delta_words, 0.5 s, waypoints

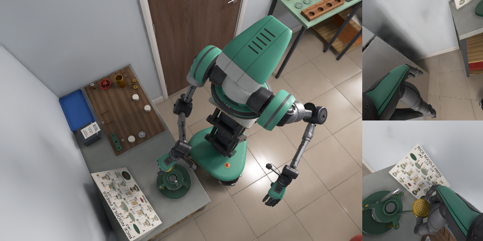R -145 1314 284, -11 98 14, -78 0 -63, 31, tips 16 16 108, 16 78 109, 6 45 63, -10 43 56, -22 41 51. L 422 1489 167, 0 100 1, 51 -2 86, 96, tips 15 12 123, 21 -101 126, 4 -106 126, -13 -107 122, -28 -104 102. Base. Camera 1609, -5 92 39, 100 5 0

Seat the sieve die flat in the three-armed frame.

R right 8 down 66 near 32 ccw 1 close 16t500507499i501494499m500500500r500499501l500500500 L up 1 tipaway 0t500500500i500496499m500500500l500500500 B499500500
